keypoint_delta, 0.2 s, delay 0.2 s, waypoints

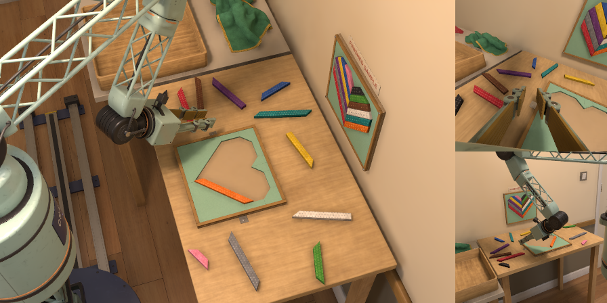R -119 1462 1156, 64 58 50, 63 -3 -78, 32. Camera 2343, -3 82 58, 100 3 0

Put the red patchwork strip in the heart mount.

R518508509402497541433501583
